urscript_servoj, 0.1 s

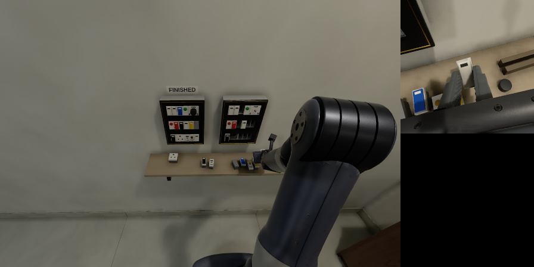R joints 19 29 112 0 -12 -18, 546 -167 892, 74 -25 -63, -13 -96 24, 21. Torso joints 423. Base. Camera 26 152 1459, 77 -1 -64, -2 -100 0
servoj([0.3317, 0.5034, 1.9485, -0.0051, -0.2009, -0.3071])
rq_move(207)
set_torso([0.423])
set_base([0.000, 0.000, 0.0000])

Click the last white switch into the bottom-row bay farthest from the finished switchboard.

servoj([0.3268, 0.5071, 2.0480, -0.0530, -0.4659, -0.2518])
rq_move(226)
set_base([0.000, 0.000, 0.0001])
